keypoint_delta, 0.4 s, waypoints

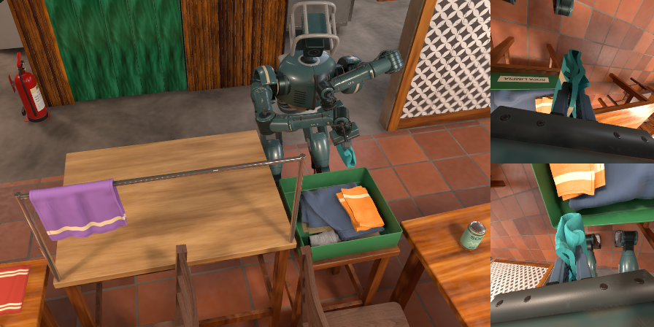R 450 1291 1453, 30 94 19, -92 33 -22, 12. L 424 1289 1579, 37 93 -3, 91 -35 21, 13. Base. Camera 2242, 1 69 72, 100 -1 0

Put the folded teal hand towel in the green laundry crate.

R500500500496501499504498501 L500500500495502498505498501 B509502500
